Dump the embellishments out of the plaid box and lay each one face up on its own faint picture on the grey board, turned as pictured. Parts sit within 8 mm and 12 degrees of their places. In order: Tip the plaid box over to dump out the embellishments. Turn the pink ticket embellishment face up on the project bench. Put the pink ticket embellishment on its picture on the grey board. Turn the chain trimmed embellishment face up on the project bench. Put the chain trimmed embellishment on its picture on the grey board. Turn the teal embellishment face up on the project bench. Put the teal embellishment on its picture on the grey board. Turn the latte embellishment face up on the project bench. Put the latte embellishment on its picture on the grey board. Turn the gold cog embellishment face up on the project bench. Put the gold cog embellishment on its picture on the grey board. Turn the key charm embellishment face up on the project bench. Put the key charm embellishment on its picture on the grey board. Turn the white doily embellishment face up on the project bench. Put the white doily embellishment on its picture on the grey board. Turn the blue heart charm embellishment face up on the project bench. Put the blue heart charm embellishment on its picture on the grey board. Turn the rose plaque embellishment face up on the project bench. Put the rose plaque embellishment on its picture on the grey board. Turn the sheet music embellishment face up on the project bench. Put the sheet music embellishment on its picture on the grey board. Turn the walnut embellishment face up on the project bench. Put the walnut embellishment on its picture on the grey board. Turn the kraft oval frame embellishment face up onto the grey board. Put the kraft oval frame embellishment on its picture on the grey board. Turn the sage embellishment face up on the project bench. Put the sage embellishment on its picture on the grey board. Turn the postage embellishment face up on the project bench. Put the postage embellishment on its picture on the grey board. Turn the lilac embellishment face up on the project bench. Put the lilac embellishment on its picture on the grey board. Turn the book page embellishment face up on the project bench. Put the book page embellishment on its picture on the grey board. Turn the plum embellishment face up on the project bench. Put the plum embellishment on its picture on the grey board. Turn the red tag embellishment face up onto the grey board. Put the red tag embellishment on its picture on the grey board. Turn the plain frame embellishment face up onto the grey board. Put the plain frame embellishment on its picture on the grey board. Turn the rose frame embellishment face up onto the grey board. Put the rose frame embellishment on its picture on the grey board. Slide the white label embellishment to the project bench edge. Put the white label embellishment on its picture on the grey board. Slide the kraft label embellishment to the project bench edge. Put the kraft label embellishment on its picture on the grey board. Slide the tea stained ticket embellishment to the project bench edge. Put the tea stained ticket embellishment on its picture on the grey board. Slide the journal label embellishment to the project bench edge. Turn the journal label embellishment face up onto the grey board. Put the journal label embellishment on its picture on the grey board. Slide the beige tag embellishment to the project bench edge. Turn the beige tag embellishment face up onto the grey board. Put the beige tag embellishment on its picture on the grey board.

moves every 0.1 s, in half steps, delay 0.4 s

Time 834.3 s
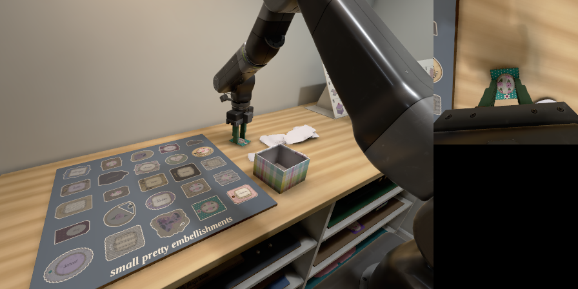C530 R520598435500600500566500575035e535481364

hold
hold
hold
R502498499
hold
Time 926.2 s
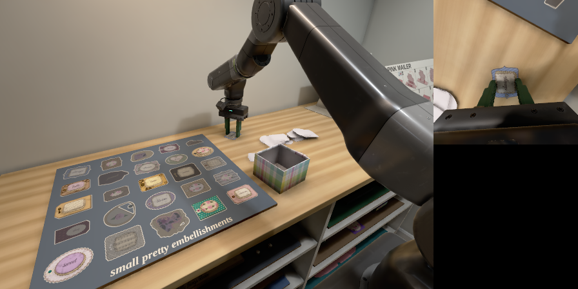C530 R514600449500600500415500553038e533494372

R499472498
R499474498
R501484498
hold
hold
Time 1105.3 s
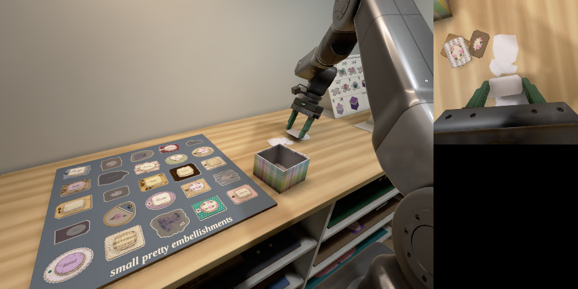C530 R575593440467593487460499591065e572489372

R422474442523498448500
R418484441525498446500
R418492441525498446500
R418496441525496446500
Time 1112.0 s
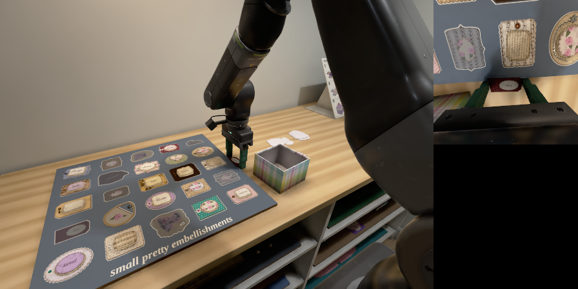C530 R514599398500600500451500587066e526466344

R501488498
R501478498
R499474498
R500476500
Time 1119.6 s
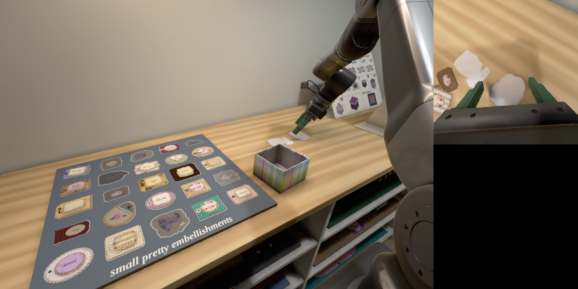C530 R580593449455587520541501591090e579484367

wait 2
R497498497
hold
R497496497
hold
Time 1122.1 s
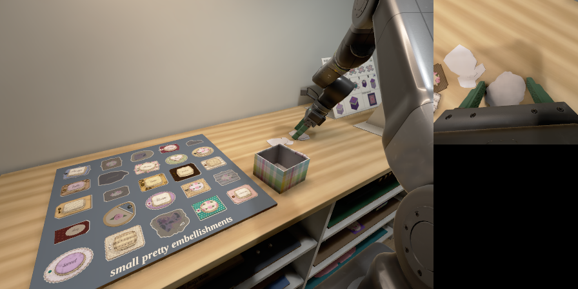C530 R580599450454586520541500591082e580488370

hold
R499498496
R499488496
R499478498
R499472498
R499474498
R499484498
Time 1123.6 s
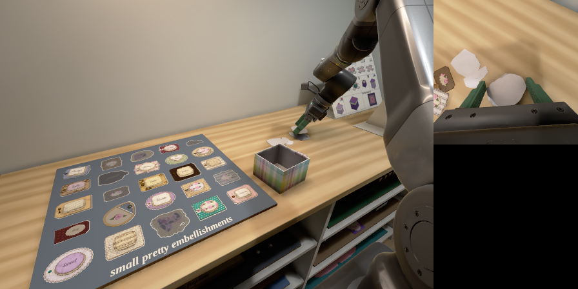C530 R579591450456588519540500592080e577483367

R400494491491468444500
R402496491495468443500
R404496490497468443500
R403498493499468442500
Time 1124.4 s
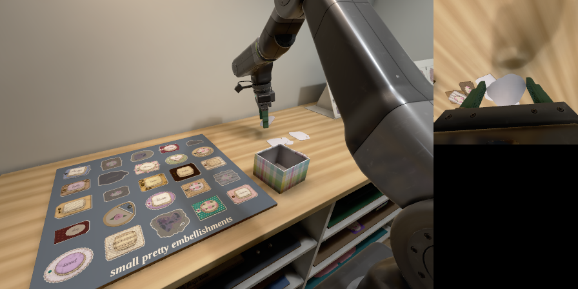C530 R540585447527596501497500600080e532487365

R405510492519468445500
R409516493520470449500
R432532493517476462500
R457544495512484476500
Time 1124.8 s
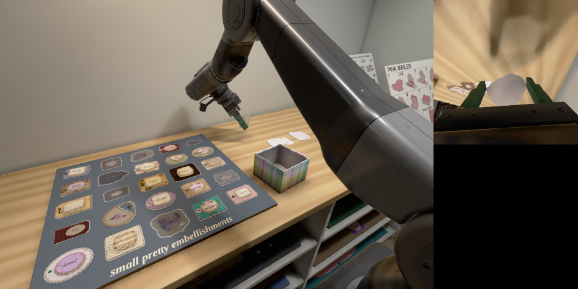C530 R518585445562576518473500596080e510497361

R479536497
R491522496501498498500
R492510492
R489504490500500500516
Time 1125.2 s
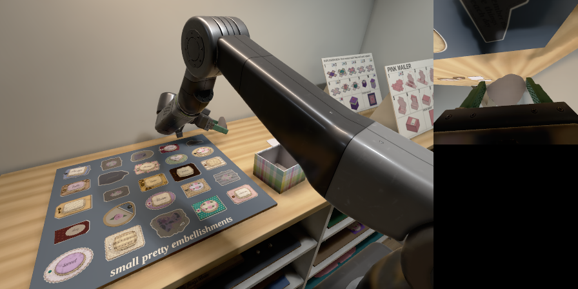C530 R500591444578548541454500589080e496513358

R492502494
hold
hold
hold
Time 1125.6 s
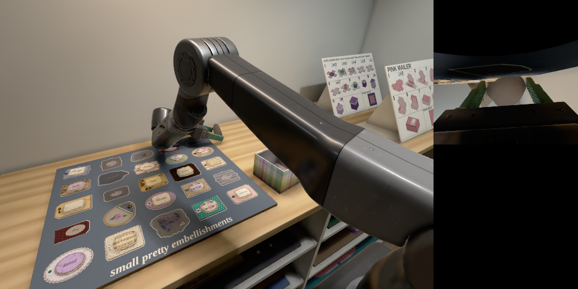C530 R497595443578545543452500588080e494516358

hold
R502496499499500502500
R502490499495500512500
R501484498487500522497
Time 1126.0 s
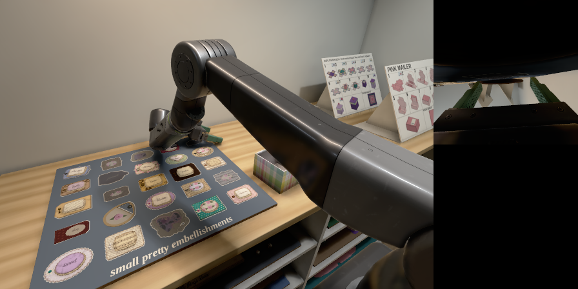C530 R496596442578545543452500588096e493516357

R499482496481500536500
R495486495477500545500
R495490495474500548497
R493496496472500551500
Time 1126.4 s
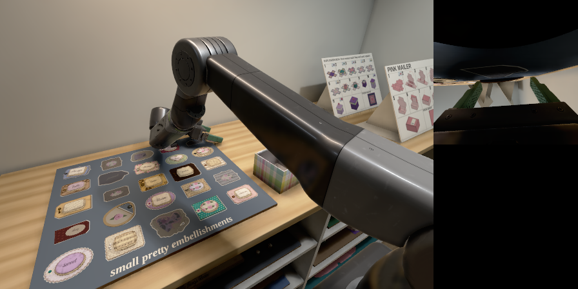C530 R496595442576551541452500588096e495511357

R492500494472500551500
R492500494474500548500
R492500494474500548500
R494502493474500548500
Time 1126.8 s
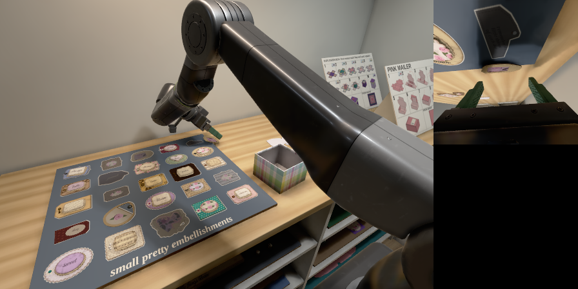C530 R495593442553580529452500588090e503497356

R497502495478500541497
R497502497484500531497
R497500497490500517500
hold
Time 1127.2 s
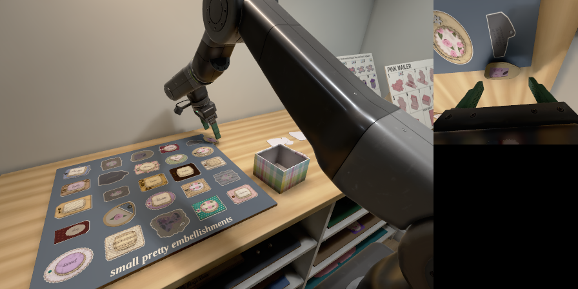C530 R493593441524596513452500588090e511492358

hold
hold
hold
hold
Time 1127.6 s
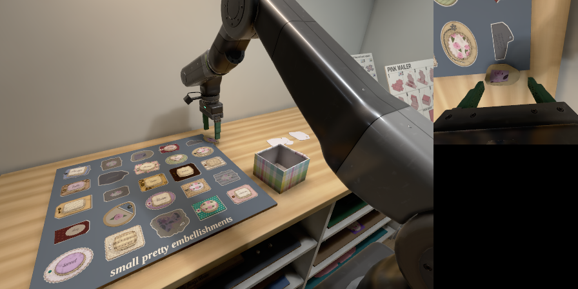C530 R492594440500600500452500588087e517492362

hold
hold
R504498499
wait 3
R498508492
R497516488500498500500
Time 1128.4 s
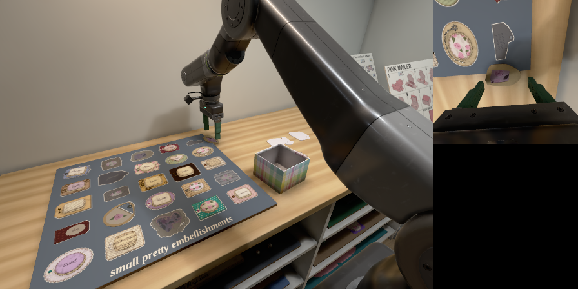C530 R493594440500600500452500588087e517492362

R499520488
R500520492500498500500
R501516496
R499508498
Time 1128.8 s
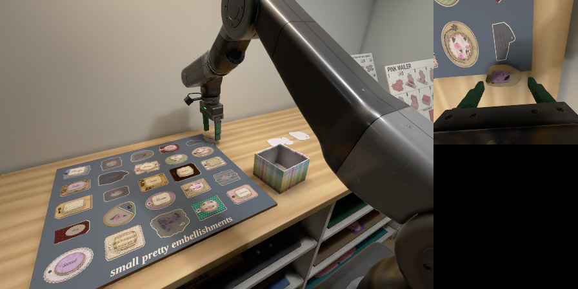C530 R492596439500600500451500587087e517492362

hold
hold
R502498499501500502497
hold
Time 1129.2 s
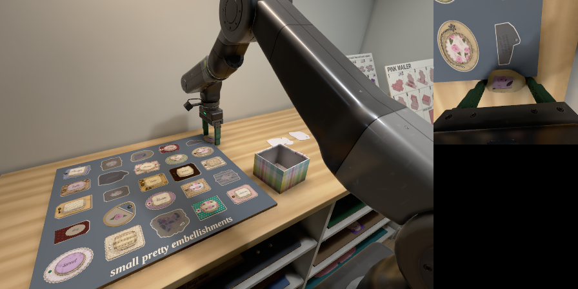C530 R492599438501600500450500587087e516493362

hold
hold
R501500498500500500496
R501500498500500500497
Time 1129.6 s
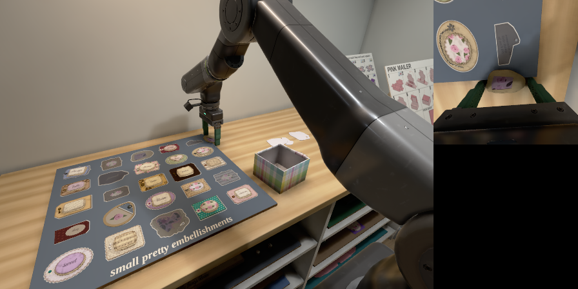C530 R492599438500600500450500587087e517493362

hold
R499498498500500500497
hold
R499498498500500500497
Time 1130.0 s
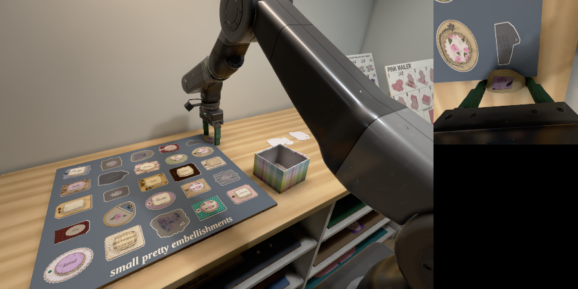C530 R492599438500600500450500587081e517493362

hold
hold
R501496498500500500496
R502488499500500500508
R502478499
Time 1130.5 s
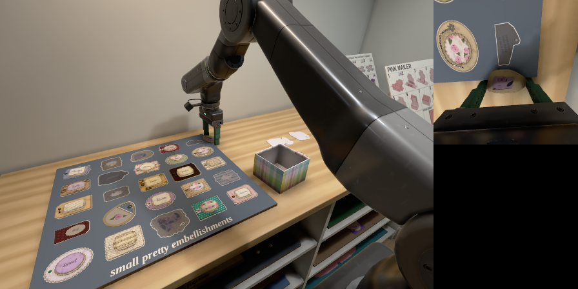C530 R492599438500600500450500587079e516493362

R501474498
R501476498
R499484498
hold
hold
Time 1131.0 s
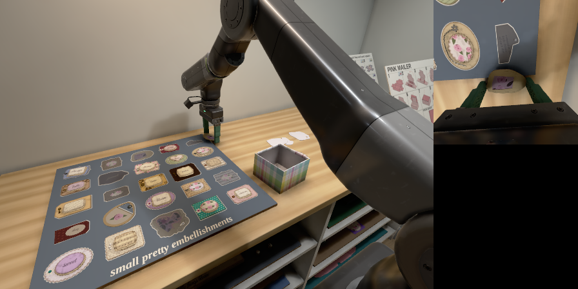C530 R492596438500600500450500587079e517492362

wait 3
B500505500
B500517500
B501530500
B501537500
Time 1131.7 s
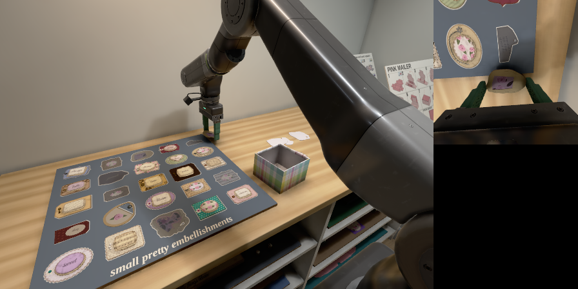C530 R492594438500600500450500587079e517490361

B501531500
B500516500
hold
R509498502
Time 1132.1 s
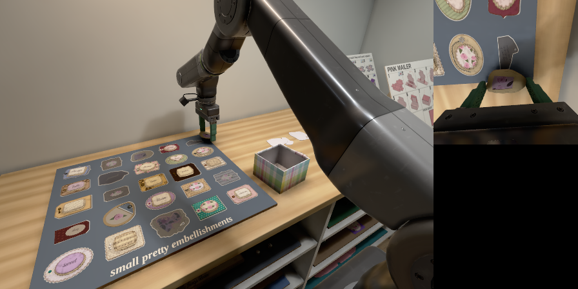C530 R484594434500600500450500587079e507490356

hold
hold
hold
hold
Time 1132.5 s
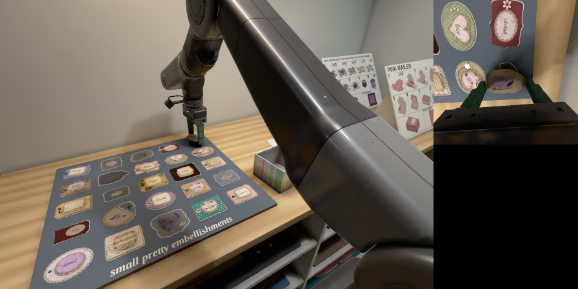C530 R478594431500600500450500587079e504490354

hold
R501480498
R501456498
R499422498
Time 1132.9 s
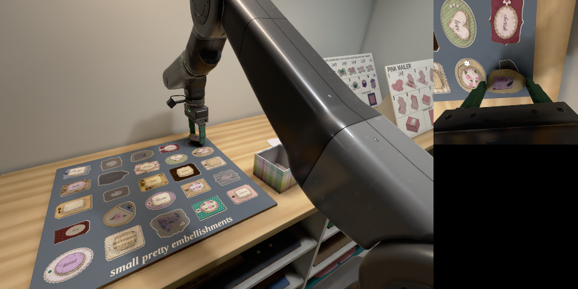C530 R479594431500600500450500587079e504490354

R499396498
R501378498
R502372499
R502370499
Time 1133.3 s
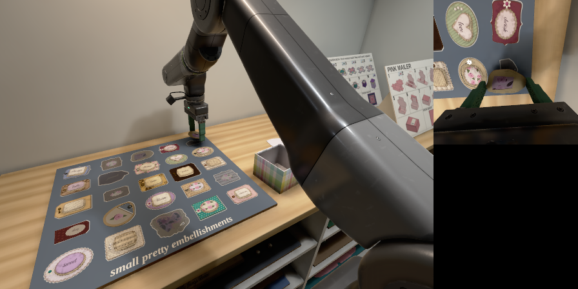C530 R479589431500600500450500587079e504488353

R501370498
R501370498
R499370498
R499372498
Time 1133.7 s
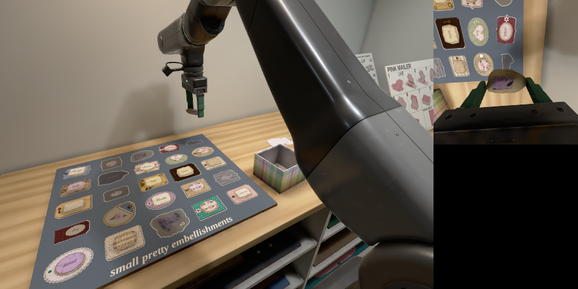C530 R479560431500600500450500587079e508477346

R493378496499506498500
R458420476500536494500
R420468455503570489500
R403494447505582486500
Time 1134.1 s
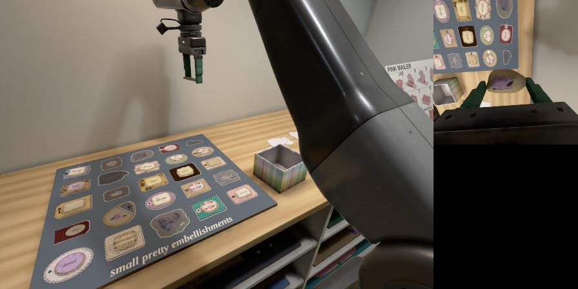C530 R478531431500600500450500587079e509474344

R436500463502554491500
R479502485499520496500
hold
R504500499
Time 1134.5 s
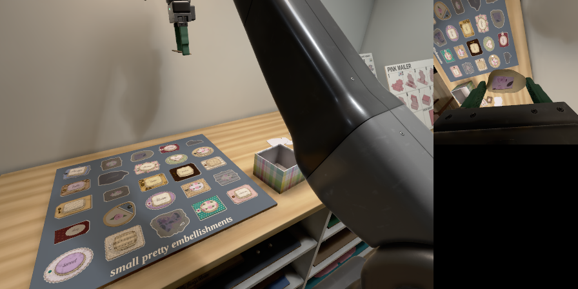C530 R470517426504600500476501597079e503477343

hold
hold
R501496498
R503492497501500502500
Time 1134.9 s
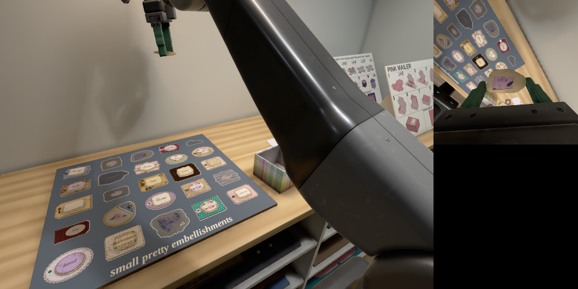C530 R461517422509600499501501600079e497481342

hold
hold
R501500498
hold
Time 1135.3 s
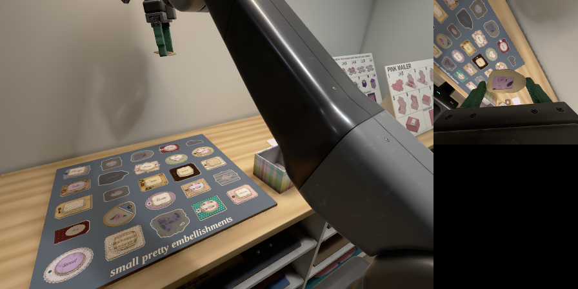C530 R461517422509600499501501600079e497481342

R501502498
R497512495502504499500
R491530490501512498500
R479558483499524498500
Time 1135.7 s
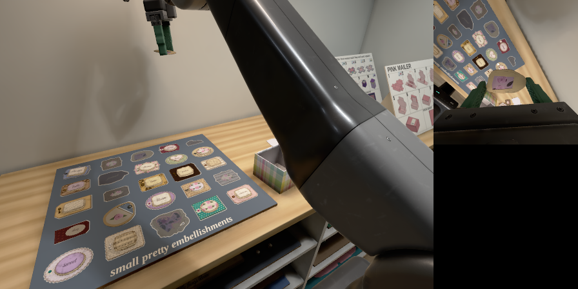C530 R461516422508600499501500600079e497481342

R467584478499532498500
R462600473499538496500
R461608471499542496500
R459612472499544496500
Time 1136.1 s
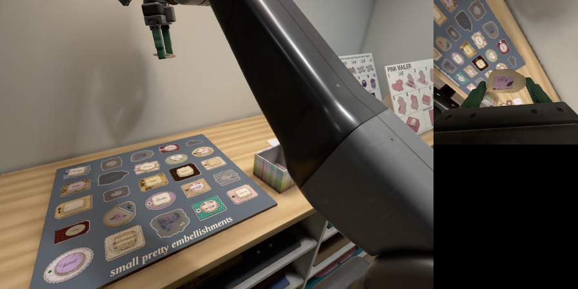C530 R459522421509600499508500600079e496479340

R459612472499544496500
R459610470499544496500
R459610472497542497500
R460608473498540499500
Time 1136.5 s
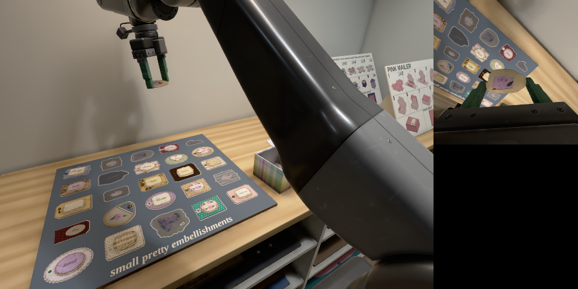C530 R452541416511599496533500594079e493481338

R461604479498536499500
R465596486499524498500
R467588492500514500500
R476568496500508500500
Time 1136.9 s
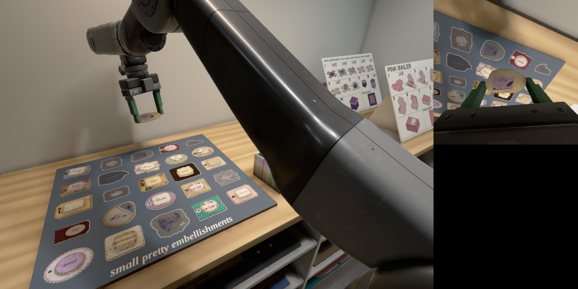C530 R442567409513599490562500578079e485490339

R485550500
R496530501501500502500
R500514500501500502510
R502502499500500500507
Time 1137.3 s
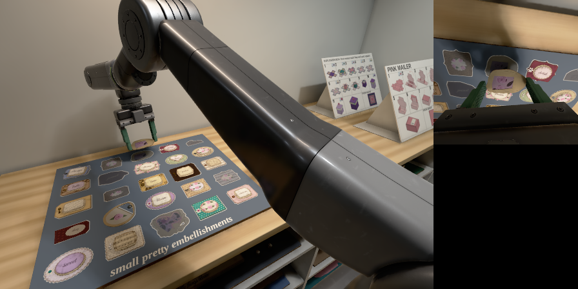C530 R434589406512598487577499564079e478503342

hold
hold
hold
hold
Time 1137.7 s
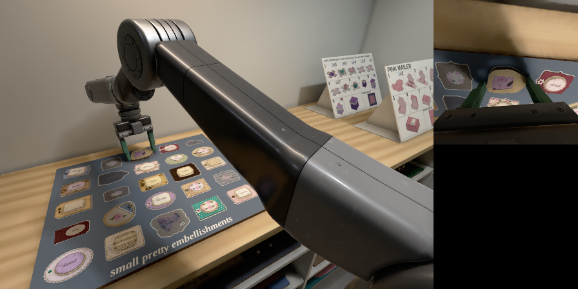C530 R431597406511598487578500563079e476509343

hold
hold
hold
R504498499
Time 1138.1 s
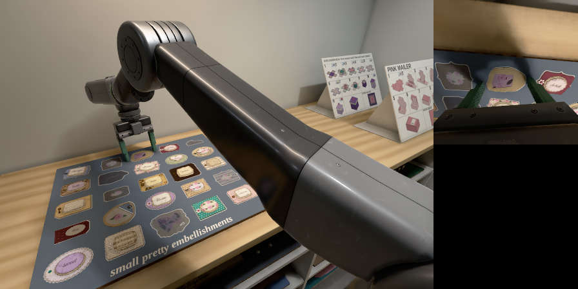C530 R431597406512598486578499563086e476509343

hold
R504498501
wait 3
R506480500501500502500
R519464503502500501491
R553458513505502505500
R589464522508504508500
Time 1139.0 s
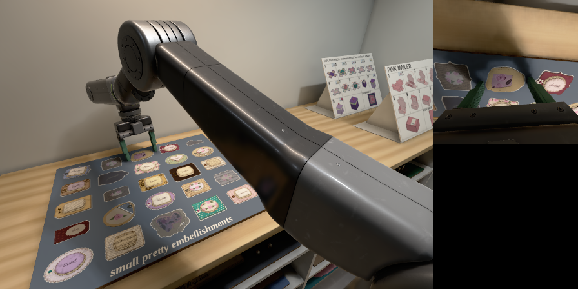C530 R432597407512598486578499563086e476509343

R614476530511504510500
R625490533513504509500
R627498534513504509500
R625498533513504509500
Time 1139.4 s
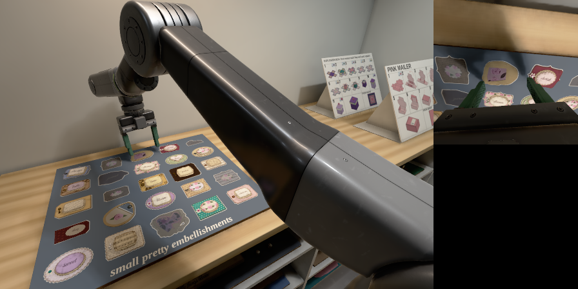C530 R440590409509599489578500562077e484495343

R625498533513504509500
R625498533515504509500
R625498533515504509500
R625498533513504509500
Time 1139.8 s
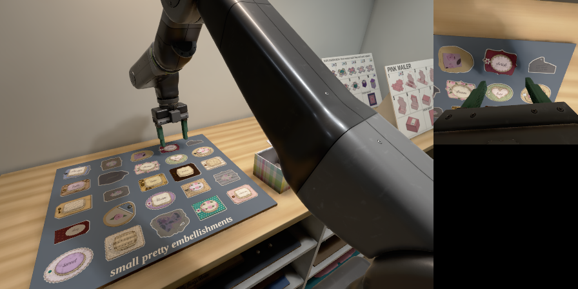C530 R463589416502600497580500560077e496484344

R625500533513504509500
R625500533515504509500
R624498531515504509500
R624498531515504509500
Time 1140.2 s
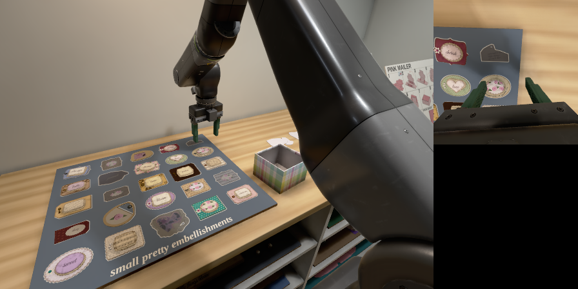C530 R495589424494599509582500557077e517474347

R623498533515504509500
R623498533514504507500
R625498533514504507500
R625498533515504509500
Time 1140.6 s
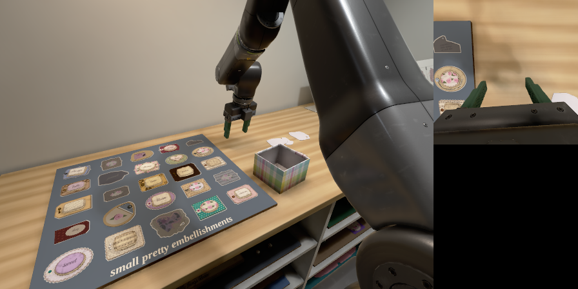C530 R522589432487597520584500555077e533471350

R622498532515504509500
R620500532514504507500
R615506529514504507500
R604514526512504507500
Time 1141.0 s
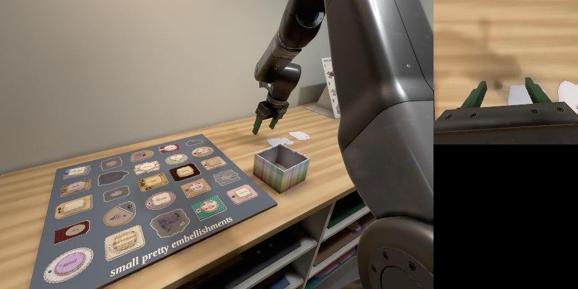C530 R547589439482594529585500552077e545472352

R571522516507504504500
R535526507504502501500
R511516501
hold
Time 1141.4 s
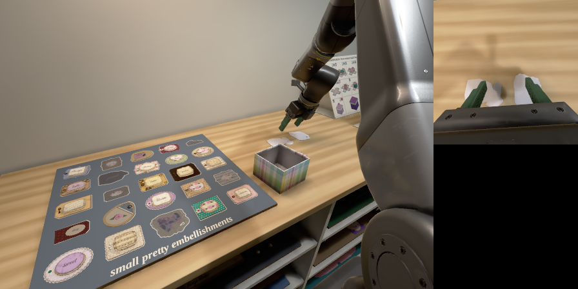C530 R577590447477588541587500550077e566479357

hold
hold
hold
R497498497
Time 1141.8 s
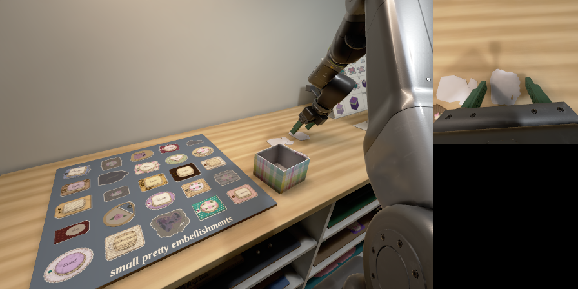C530 R584595449476587543587500549077e569482359

R495496497
hold
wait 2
R502512493501502502500
R504522491
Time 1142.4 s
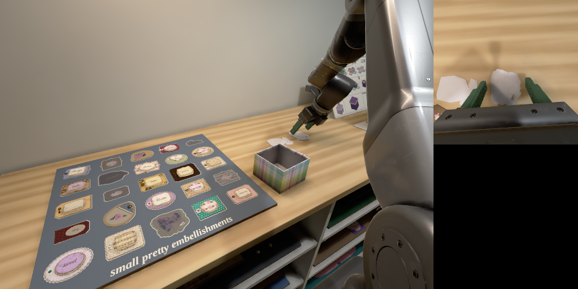C530 R584595449476587543587499549077e569482359

R502520493500502500500
R499512496
R499506496
hold
